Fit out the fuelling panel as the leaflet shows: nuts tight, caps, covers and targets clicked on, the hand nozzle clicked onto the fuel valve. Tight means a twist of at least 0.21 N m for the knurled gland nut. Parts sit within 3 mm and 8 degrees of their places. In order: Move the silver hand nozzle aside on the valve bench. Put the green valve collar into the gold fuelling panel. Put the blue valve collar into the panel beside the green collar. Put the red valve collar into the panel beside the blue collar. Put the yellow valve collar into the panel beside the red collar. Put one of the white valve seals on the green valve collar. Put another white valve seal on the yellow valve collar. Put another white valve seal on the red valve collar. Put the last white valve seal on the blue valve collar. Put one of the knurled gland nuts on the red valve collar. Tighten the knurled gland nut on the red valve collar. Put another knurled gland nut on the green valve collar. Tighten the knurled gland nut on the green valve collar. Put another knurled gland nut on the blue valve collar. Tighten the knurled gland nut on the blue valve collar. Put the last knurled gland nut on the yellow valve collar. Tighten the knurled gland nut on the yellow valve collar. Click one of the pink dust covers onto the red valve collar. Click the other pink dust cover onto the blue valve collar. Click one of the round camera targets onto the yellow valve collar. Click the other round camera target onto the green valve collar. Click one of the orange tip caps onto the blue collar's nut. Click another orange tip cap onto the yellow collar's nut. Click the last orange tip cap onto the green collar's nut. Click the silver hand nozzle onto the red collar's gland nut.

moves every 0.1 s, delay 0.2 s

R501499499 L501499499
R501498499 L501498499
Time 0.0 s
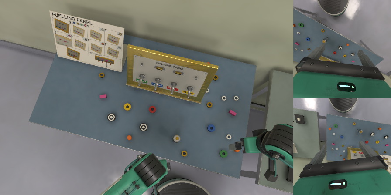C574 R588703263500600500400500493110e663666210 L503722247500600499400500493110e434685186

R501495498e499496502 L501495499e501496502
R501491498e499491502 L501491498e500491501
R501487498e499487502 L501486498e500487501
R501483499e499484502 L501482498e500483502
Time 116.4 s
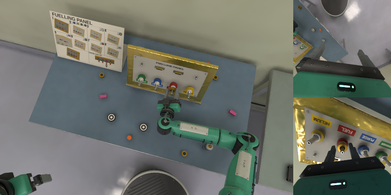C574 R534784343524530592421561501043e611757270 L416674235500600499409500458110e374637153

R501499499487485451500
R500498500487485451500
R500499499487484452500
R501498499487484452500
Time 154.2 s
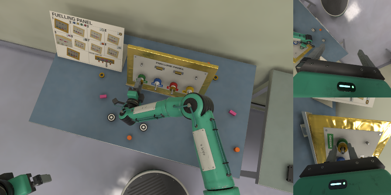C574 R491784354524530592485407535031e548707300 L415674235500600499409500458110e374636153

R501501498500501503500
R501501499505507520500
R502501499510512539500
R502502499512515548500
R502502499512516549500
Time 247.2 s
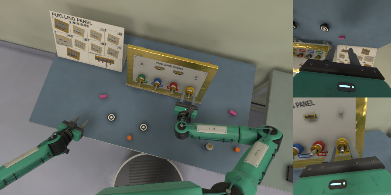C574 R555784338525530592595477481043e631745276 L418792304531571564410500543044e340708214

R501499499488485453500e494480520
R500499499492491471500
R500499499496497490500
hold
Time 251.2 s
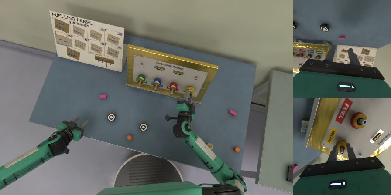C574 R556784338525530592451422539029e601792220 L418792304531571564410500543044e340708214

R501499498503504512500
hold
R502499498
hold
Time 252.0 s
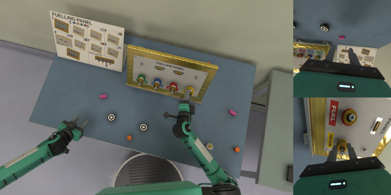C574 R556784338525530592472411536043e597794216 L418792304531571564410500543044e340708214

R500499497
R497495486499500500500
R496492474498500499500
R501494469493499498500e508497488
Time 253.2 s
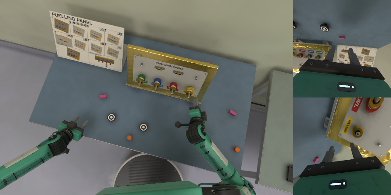C574 R571788324520561577458434563053e619784215 L418792304531571564410500543044e340709214

R534512496483493497500e533474507
R534513496484493498500e532473507
R534513496484492498500e530472506
R534513495484492498500
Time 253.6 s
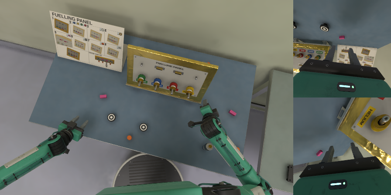C574 R585794323517577562448453572056e633773217 L418792304531571564410500543044e340709214

R535512495484492499500
R534512495484491500500
R534511495484491500500
R534511495484491500500
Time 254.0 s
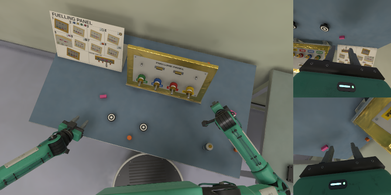C574 R600800321512589544439472574056e643761219 L418792304531571564410500543044e340709214

R534511495484491501500
R534511495484490502500
R534512495485490502500
R532516495486490502500
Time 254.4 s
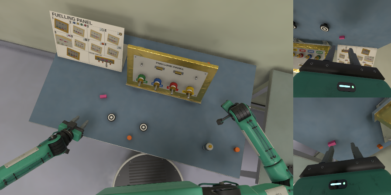C574 R614805320506597523429488569056e650751222 L418792304531571564410500543044e340709214

R527520495486491503500
R516523496490494502500
R505523497495497501500
R500515498
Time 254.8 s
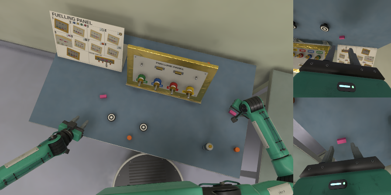C574 R627813318500600503420498560056e650750227 L418792304530571564410500543044e340709214

R500504499
hold
hold
R497505502500501500500
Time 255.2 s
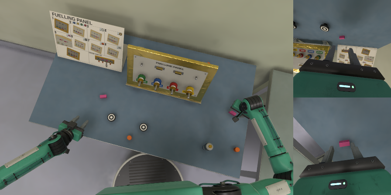C574 R627818318500600500419500558056e649751228 L418792304531571564410500543044e340708214

R495512505500502500500
R496516503
R499516501
R500513499
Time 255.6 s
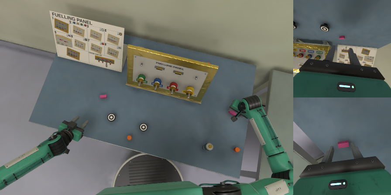C574 R626822319500600500420500560056e647755229 L418792304530571564410500543044e340709214

R501508498
R500503499
hold
hold
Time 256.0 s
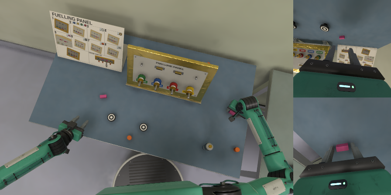C574 R626827319500600500420500560056e646757229 L418792304531571564410500543044e340708214

R500499499500500500460
R500499499500500500460
R500499499500500500460
R500500499500500500490
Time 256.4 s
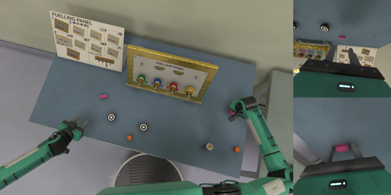C574 R626827319500600500420500560041e645757229 L418792304531571564410500543044e340708214

R500500499500500500490
R500499499500500500490
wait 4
R500485499502500499500
R498471500504499499500
R488463503509498498500
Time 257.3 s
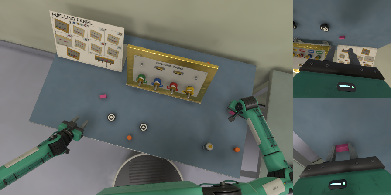C574 R626826319500600500420500560038e646756229 L418792304531571564410500543044e340709214

R475462505513498497500
R465464507516497497500
R459468508517497497500
R457471509518497496500
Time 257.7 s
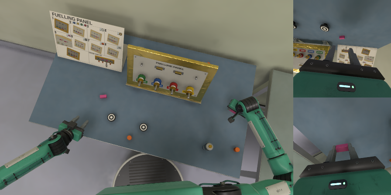C574 R619811321504599515418494557038e649751225 L418792304530571564410500543044e340708214

R457470508517497495500
R458469508517497494500
R458468507517497494500
R458467507517497494500
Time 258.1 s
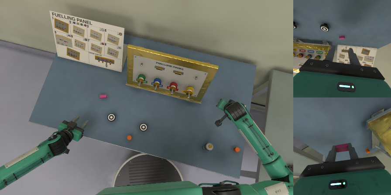C574 R600798325509591540415486551038e646757226 L418792304530571564410500543044e340709214

R458467507517497493500
R459467506516497493500
R459467506515497492500e475520526
R458468508515496492500
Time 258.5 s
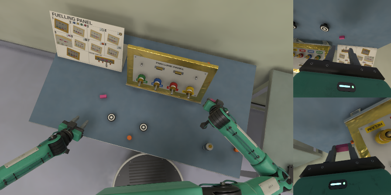C574 R582784328516577561412483544038e637766233 L418792304530571564410500543044e340709214

R457470509515496492500
R456472510514497491500
R455473511513497491500
R454475513513496491500e462511536
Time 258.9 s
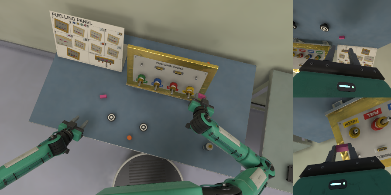C574 R564771332521560577408486536038e623775246 L418792304531571564410500543044e340708214

R455478515512496490500e464507535
R458481520512496490500e466503533
R464486524512496491500e472500528
R481495525508497494500e487497517
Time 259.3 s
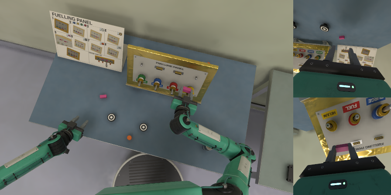C574 R544761338525542587405494530038e607778261 L418792304531571564410500543044e340708214

R498502522504498497500e499496507
R506503513e504497502
R504501503501500500500e502499500
Re500499500
